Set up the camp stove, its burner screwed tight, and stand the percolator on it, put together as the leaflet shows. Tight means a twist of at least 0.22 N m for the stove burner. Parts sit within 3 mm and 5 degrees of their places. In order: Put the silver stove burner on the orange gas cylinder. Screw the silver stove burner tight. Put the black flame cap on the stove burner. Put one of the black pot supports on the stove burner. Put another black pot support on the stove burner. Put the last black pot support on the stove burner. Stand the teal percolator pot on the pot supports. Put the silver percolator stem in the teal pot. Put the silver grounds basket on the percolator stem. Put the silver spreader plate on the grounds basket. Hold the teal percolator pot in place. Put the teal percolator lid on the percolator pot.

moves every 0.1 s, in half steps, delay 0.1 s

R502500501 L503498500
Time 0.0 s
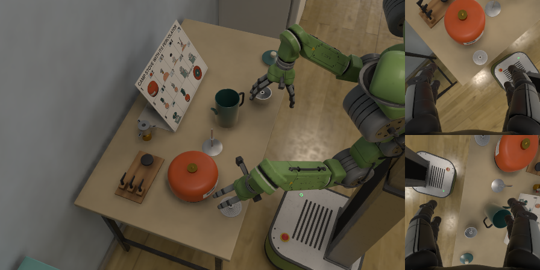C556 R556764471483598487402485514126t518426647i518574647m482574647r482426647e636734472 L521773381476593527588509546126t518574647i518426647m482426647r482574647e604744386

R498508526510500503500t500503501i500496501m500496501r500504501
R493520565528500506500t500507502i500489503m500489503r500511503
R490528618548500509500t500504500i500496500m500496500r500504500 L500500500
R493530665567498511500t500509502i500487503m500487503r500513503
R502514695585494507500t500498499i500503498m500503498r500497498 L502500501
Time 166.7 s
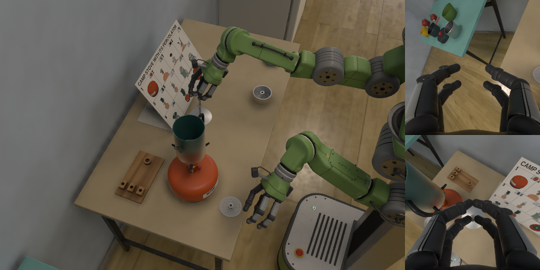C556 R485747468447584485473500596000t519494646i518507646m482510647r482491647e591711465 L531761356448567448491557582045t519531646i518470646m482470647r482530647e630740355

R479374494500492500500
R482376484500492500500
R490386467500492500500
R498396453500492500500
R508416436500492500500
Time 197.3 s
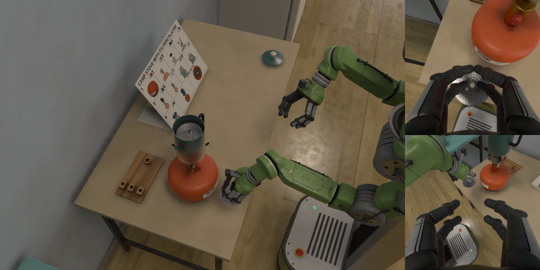C556 R569762445443567453447513583044t518470647i518530647m482530647r482470647e673740446 L515810399450586504509500600000t519509643i518494642m482484646r482517646e616757363

B501494500
B501492500
B500491500
B501491500
B501490500
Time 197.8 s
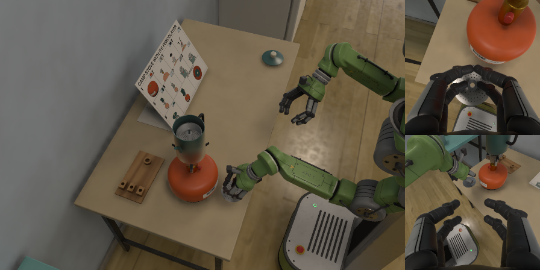C556 R570762450443567453447513583044t518470647i518530647m482530647r482470647e674740450 L516810403450586504509500600000t519509643i518494642m482484646r482517646e617757367

B501490500
B501490500
B501490500
B501490500
B501491500
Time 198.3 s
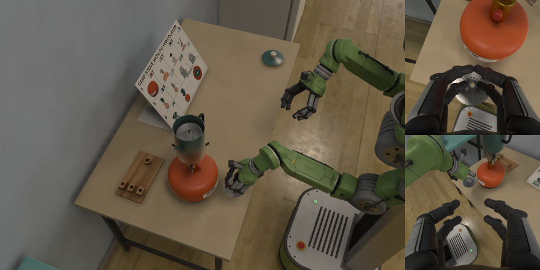C556 R572762455443567453447513583044t518470647i518530647m482530647r482470647e676740455 L518810408450586504509500600000t519509643i518494642m482484646r482517646e619757372

B501492500
B500493500
B500495500
B500496500
hold
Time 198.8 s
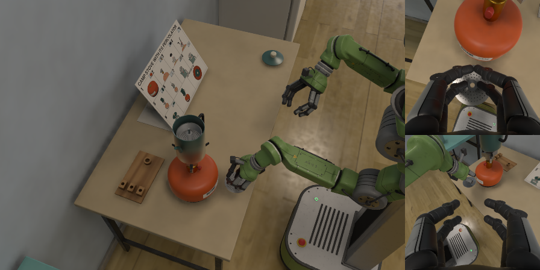C556 R574762458443567453447513583044t518470647i518530647m482530647r482470647e677740458 L519810412450586504509500600000t519509643i518494642m482484646r482517646e620757375

hold
B500499500
B501496500
B501494500
B501493500
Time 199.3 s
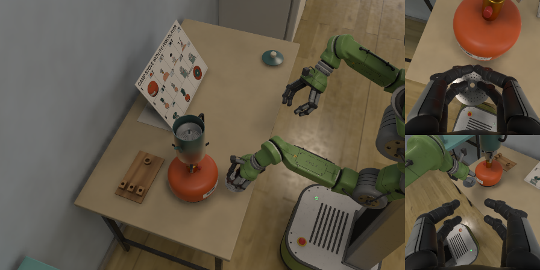C556 R574762459443567453447513583044t518470647i518530647m482530647r482470647e678740460 L520810413450586504509500600000t519509643i518494642m482484646r482517646e621757377

B501491499
B501490499
B501490500
B501491500
B500491500
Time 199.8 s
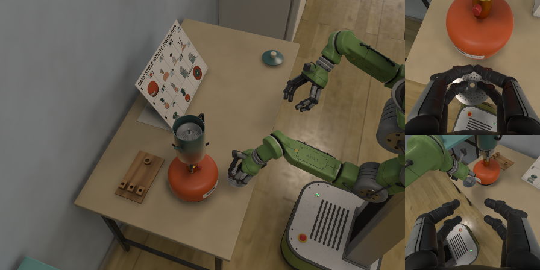C556 R575762464443567453447513584044t518470647i518530647m482530647r482470647e679740464 L521810418450586504509500600000t519509643i518494642m482484646r482517646e622757380

B500492500
B501494500
B501496500
hold
hold
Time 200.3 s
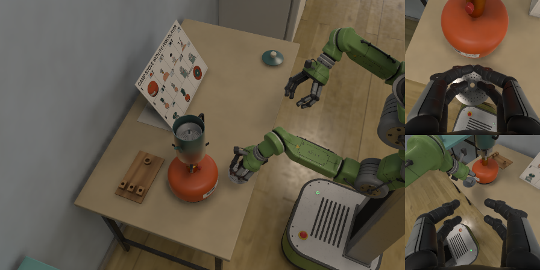C556 R577762467443567453447513584044t518470647i518530647m482530647r482470647e681740467 L523810421450586504509500600000t519509643i518494642m482484646r482517646e623757384

hold
hold
hold
hold
hold
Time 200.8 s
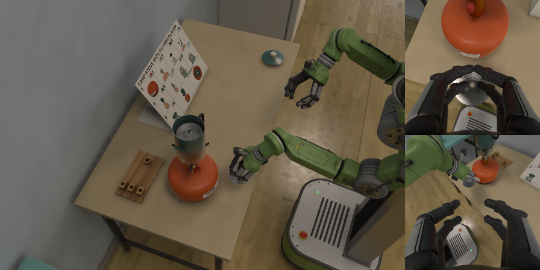C556 R577762467443567453447513584044t518470647i518530647m482530647r482470647e681740467 L522810420450586504509500600000t519509643i518494642m482484646r482517646e623757384

hold
hold
L498482509500502500500
L495462519500506500500
L493438532500510500500
L492422544500514500500
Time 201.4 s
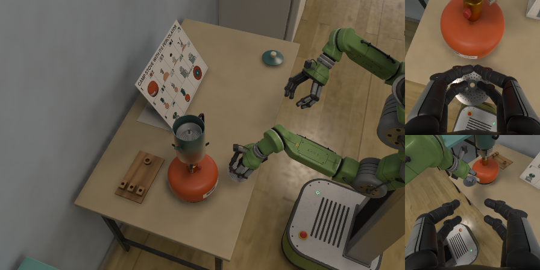C556 R577762467443567453447513584044t518470647i518530647m482530647r482470647e681740467 L522806422450586505511500599000t519509643i518494642m482484646r482517646e622756385

L488406552500516500500
L488398556500518500500
L486396558501518498500
L486394558501518498500
L486394558501518498500
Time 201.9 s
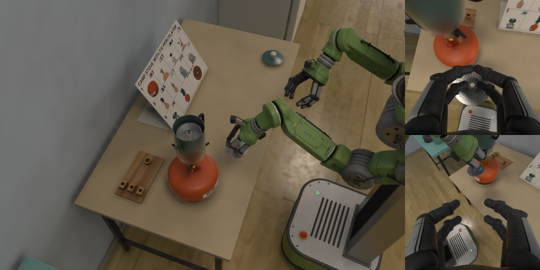C556 R577762467443567453447513584044t518470647i518530647m482530647r482470647e681740467 L518779438451586513527500596000t519509643i518494642m482484646r482517646e610749392

L486394558500520500500
L488394556500520500500
L486394555500518500500
L481394551501520498500
L475394543501522498500e437440543
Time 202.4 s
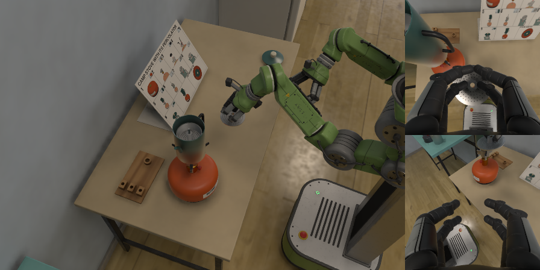C556 R577762467443567453447513584044t518470647i518530647m482530647r482470647e681740467 L514751453454586521543501590000t519509643i518494642m482484646r482517646e595735403

L462396524500526500500
L448408498500530500500
L436440459500528500500
L428474426502526501500
L429502406502522501500
